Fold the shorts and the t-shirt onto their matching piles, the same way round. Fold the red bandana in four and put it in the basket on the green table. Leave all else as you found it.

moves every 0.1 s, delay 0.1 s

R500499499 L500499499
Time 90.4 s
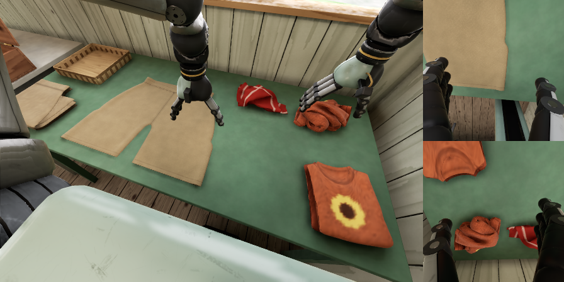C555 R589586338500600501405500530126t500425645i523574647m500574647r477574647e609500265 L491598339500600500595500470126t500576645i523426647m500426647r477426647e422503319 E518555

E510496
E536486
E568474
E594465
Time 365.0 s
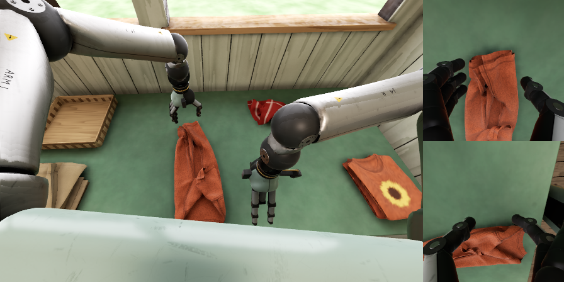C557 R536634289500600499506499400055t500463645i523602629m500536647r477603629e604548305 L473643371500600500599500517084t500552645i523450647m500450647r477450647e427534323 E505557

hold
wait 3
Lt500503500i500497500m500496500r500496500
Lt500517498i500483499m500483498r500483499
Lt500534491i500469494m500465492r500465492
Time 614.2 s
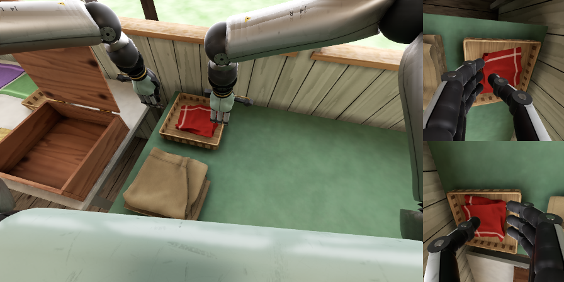C557 R512619356506596527476528407040t500471645i523528647m500528646r477528647e570520310 L446619372507596527524472593000t500491646i523480655m500478656r477479655e390528304 E505557

Lt500481488i500504500m500513499r500505500
Lt500489492i500504496m500518496r500505497
Lt500501498i500505485m500531483r500507485
Lt500515501i500506467m500527465r500503467
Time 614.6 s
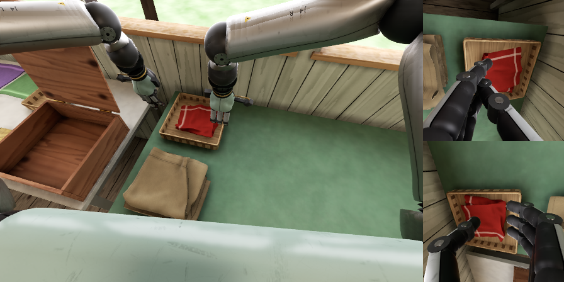C557 R512619356506596527476528407040t500471645i523528647m500528646r477528647e570520310 L446619372507596527524472593000t500478643i523490655m500468657r477490655e390528304 E505557

Lt500521501i500497459m500517455r500498459
Lt500519501i500491469m500514462r500492468
Lt500518504m500513471r500491484
Lt500509501r500494495
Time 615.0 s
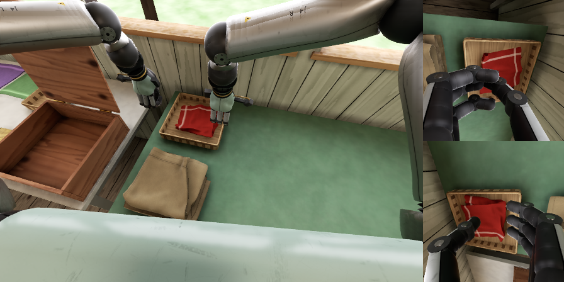C557 R512619356506596527476528407040t500471645i523528647m500528646r477528647e570520310 L446619372507596527524472593000t500494643i523495614m500485622r477495614e390528304 E505557

Lt500504500i500498498m500499496r500497498
Lt500501499i500499498m500501496
R501503499e497506501 L501503499e503503502
R501511499e497513501 L501510499t500500501m500501497e503511502
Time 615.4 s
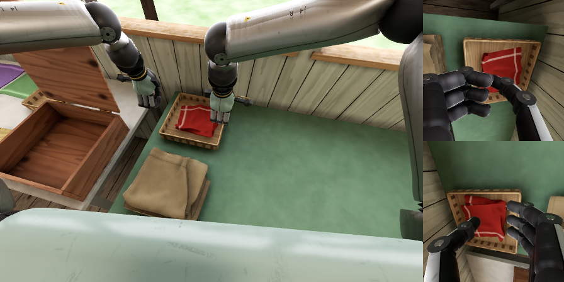C557 R512619356506596527476528407040t500471645i523528647m500528646r477528647e570520310 L446619372507596527524472593000t500501643i523489609m500486612r477490609e390528304 E505557

R501519499e498520501 L501518499e502519502
R501524499e498525502 L501524499t500499501m500501499e502524503
R501524499e498525502 L501524499e502523503
R501521498e498523501 L501521498m500501500e502521502
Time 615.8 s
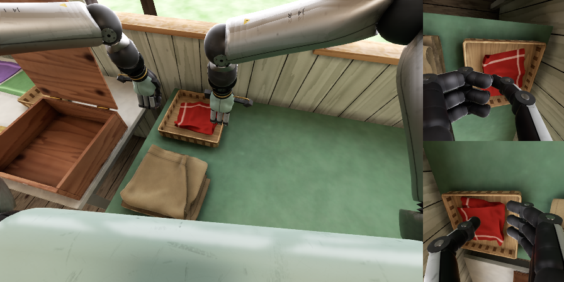C557 R512620356506596527476528407040t500471645i523528647m500528646r477528647e570521311 L447620373507596527524472593000t500501645i523489608m500488609r477489609e391529304 E505557

R501519498e498522501 L501519498t500499500e502521502
R501518498e498521501 L501518498e502521502
R501517499e498520501 L501517499e502519502
R501517499e498520500 L501516499e502519502
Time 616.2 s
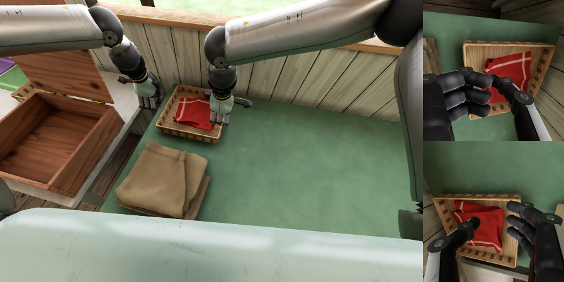C557 R512621356506596527476528407040t500471645i523528647m500528646r477528647e570521311 L447621372507596527524472593000t500500645i523489608m500488609r477489609e391529304 E505557

R501516499e499520500 L501516499e502519501
R501513499e499518499 L501513499e502518501
R501506499e499512500
hold
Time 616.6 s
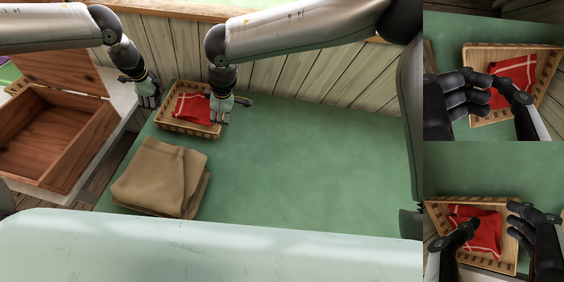C557 R512620356506596527476528407040t500471645i523528647m500528646r477528647e570520310 L447620372507596527524472593000t500500645i523489608m500488609r477489609e391528304 E505557

hold
R501500498
hold
hold
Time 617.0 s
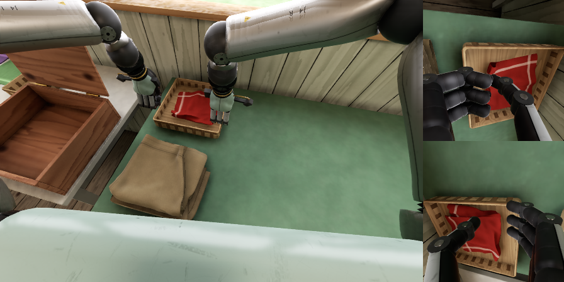C557 R512619356506596527476528407040t500471645i523528647m500528646r477528647e570520311 L447619373507596527524472593000t500500645i523489608m500488609r477489609e391528304 E505557

R504499499 L502500500500502501500
R507498499 L505499502501505502500
R511496499501500499500 L508499505502508502500
R515495499 L511499507503511503500
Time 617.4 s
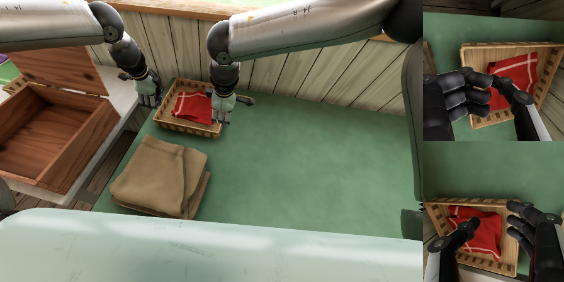C557 R514619356506596527476528407040t500471645i523528647m500528646r477528647e572520310 L448619374507596527529472592000t500500645i523489608m500488609r477489609e392528304 E505557

R517495500501500500500 L513500508503513504500
R519495500501500500500 L515500509504514505500
R519495501501500500500 L517500511504515505500
R519494501501500500500 L517499511504516504500
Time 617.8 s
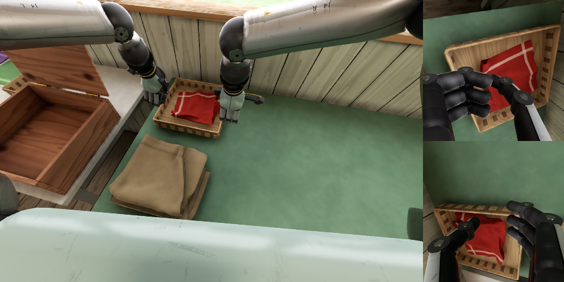C557 R521617356507595529477530407040t500471645i523528647m500528646r477528647e577518309 L453620378507595531548470582000t500500645i523489608m500488609r477489609e396527308 E505557

R518494501 L517499511504516504500
R518495501501500499500 L517500511504515505500
R518495502 L519500512504515505500
R517495503501500500500e512497495 L519500513504515504500
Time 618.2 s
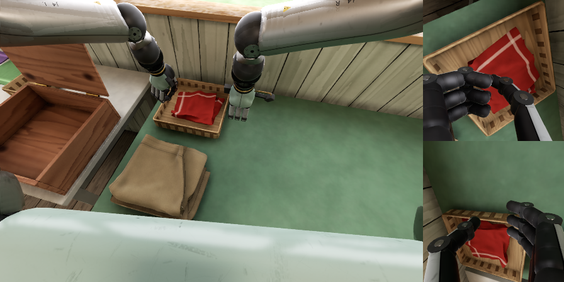C557 R529614357508595530477531408040t500471645i523528647m500528646r477528647e584517307 L461620384508594534568470567000t500500645i523489608m500488609r477489609e402526311 E505557

R516496502501499500500e511497495 L519500513504515504500
R516496502e511498495 L519501512504515505500
R515496502501500500500 L519501512504515505500
R515496503502500500500 L520501513504515504500
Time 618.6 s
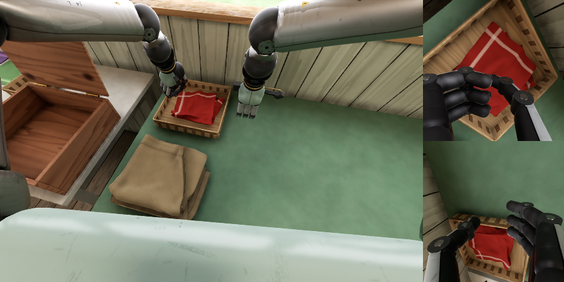C557 R536613359508595531478532408040t500471645i523528647m500528646r477528647e589516304 L469620390509593537584473548000t500500645i523489608m500488609r477489609e410526315 E505557

R515496504 L520501514504516504500e522500508
R514496504501500499500 L520502514504516505500
R513496504 L522504514504515505500
R513496505501500500500 L522508514504515504500
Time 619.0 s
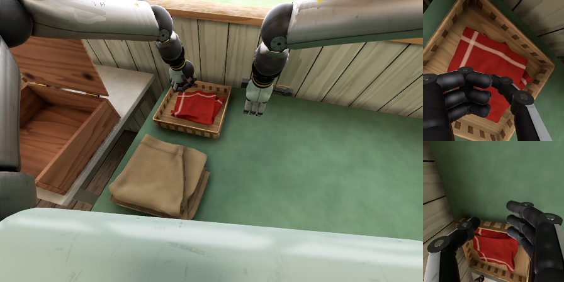C557 R542611361508594533478534409040t500471645i523528647m500528646r477528647e594515302 L478621397512591539594477525000t500500645i523489608m500488609r477489609e419525318 E505557

R513497505502500500500 L522509515504515504500
R513497505 L523511516504515504500
R512497506 L525512516504515504500
R511498506501500500500 L525513516505515504500e526520508
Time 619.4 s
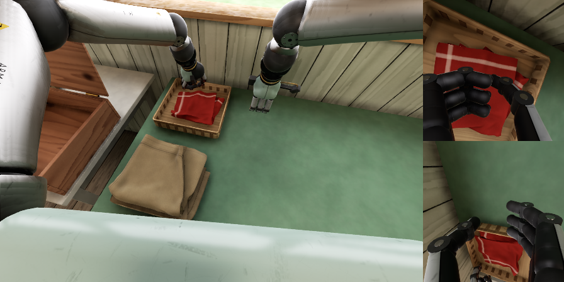C557 R547610364508593535478536409040t500471645i523528647m500528646r477528647e598515300 L488626404515590541599483501000t500500645i523489608m500488609r477489609e430529322 E505557

R510498505 L523512515504514504500e525523507
R508498504501499499500 L519511512503511503500e524519505
R506498503 L514508509503508502500
R504498502 L509505506502506502500
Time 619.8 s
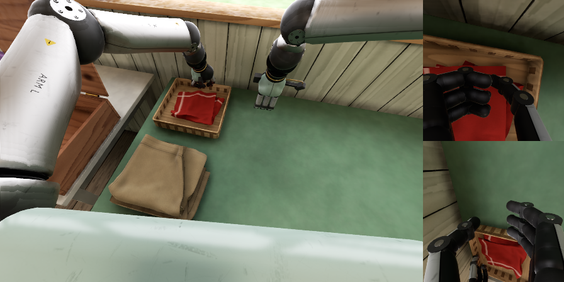C557 R551610367509593536479537409040t500471645i523528647m500528646r477528647e600515299 L497632410518589542598489482000t500500645i523489608m500488609r477489609e440536324 E505557

L505502503
L501500500501501500500
hold
hold
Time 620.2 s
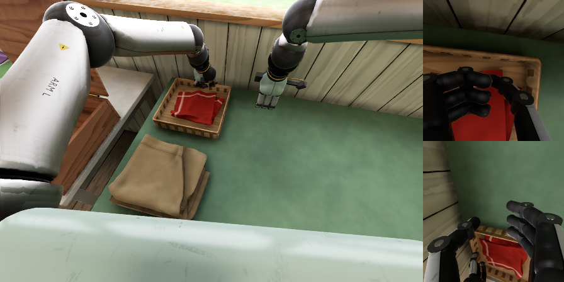C557 R552609367509593536479537409040t500471645i523528647m500528646r477528647e600516298 L499633412519589542597490477000t500500645i523489608m500488609r477489609e444538325 E505557

hold
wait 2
R499499499 L498499499
hold
L498499498
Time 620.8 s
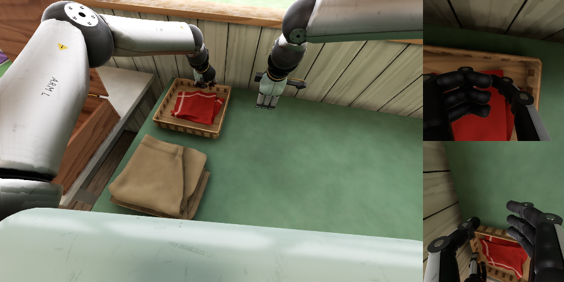C557 R552609367509593536479537409040t500471645i523528647m500528646r477528647e600516298 L499633412519589542597490478000t500500645i523489608m500488609r477489609e443538325 E505557

hold
hold
L500505501
L501511503
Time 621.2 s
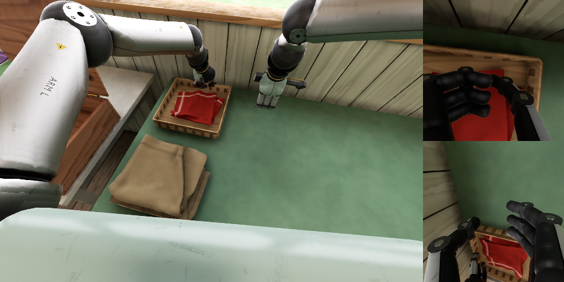C557 R552609367509593536479537409040t500471645i523528647m500528646r477528647e600516299 L499633412519589542597490478000t500500645i523489608m500488609r477489609e443538325 E505557

L501515503e507520502
L500514503e507522502
L499514502
R499499499 L500512502
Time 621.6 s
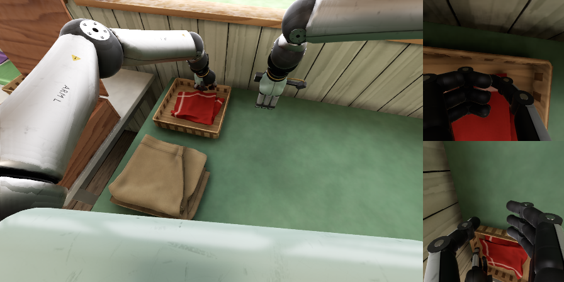C557 R552609367509593536479537409040t500471645i523528647m500528646r477528647e600516298 L499639414518589542597490478000t500500645i523489608m500488609r477489609e445545326 E505557

L501507501
L500502499
hold
hold
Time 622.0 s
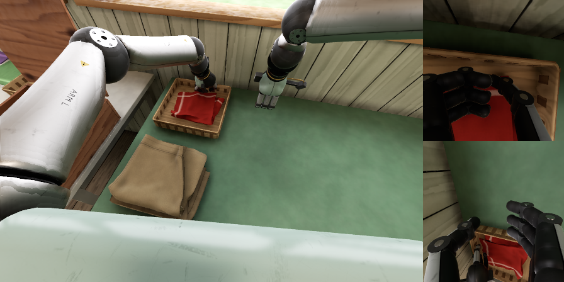C557 R552609367509593536479537409040t500471645i523528647m500528646r477528647e600516299 L499643415518589542597490477000t500500645i523489608m500488609r477489609e447548326 E505557

hold
L499500499
L499502499
L500504498500500499500
L500504499
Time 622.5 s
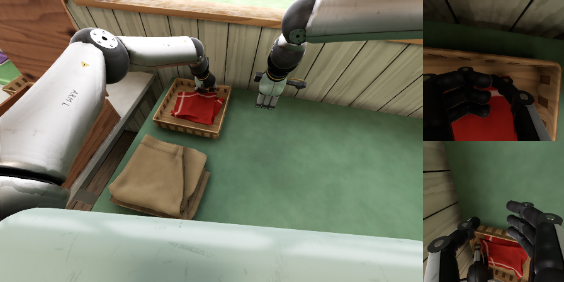C557 R552609367509593536479537409040t500471645i523528647m500528646r477528647e600516299 L499644415519589542597490478000t500500645i523489608m500488609r477489609e447548326 E505557

L499503499
L499503498
L499503498
L499504499
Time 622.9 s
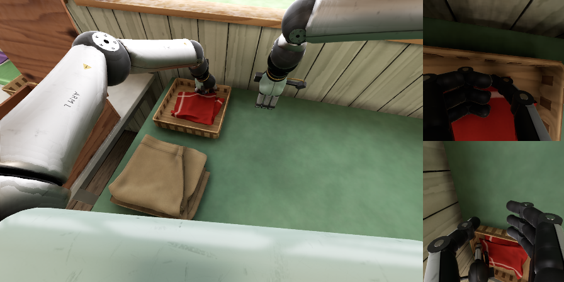C557 R552609367509593536479537409040t500471645i523528647m500528646r477528647e600516299 L499646415519589542597490478000t500500645i523489608m500488609r477489609e447550326 E505557

L499504499
L499503499
L500502499
L500503498
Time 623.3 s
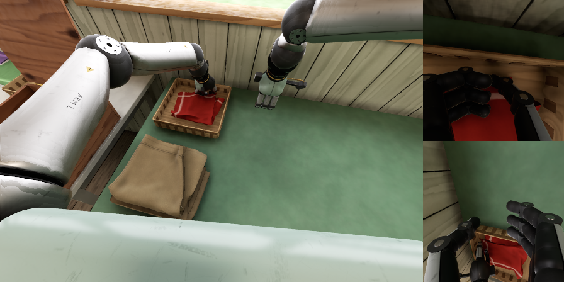C557 R552609367509593536479537409040t500471645i523528647m500528646r477528647e600516299 L499648415519589542597490478000t500500645i523489608m500488609r477489609e447551326 E505557

L499499498
hold
hold
hold
